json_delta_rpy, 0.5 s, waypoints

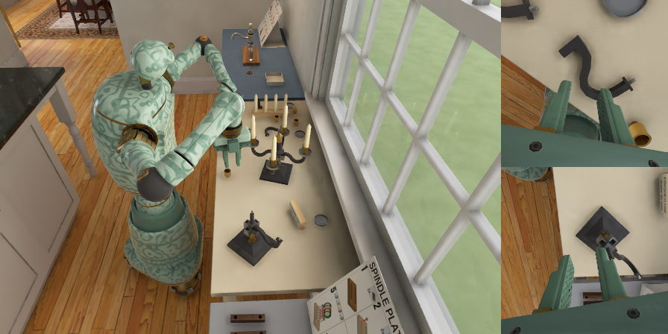R 412 -339 338, 1 0 -100, 98 19 0, 26. L 383 244 75, -1 0 -100, 47 -88 0, 31. Base. Camera 437 -1107 1023, 3 74 -68, 100 -4 0

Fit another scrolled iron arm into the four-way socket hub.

{"right": {"position": {"x": 0.1, "y": 0.2, "z": 0.0}}, "left": {"position": {"x": 1.3, "y": 1.9, "z": -60.9}, "rotation": {"roll": 0.0, "pitch": 0.0, "yaw": 0.5}}}
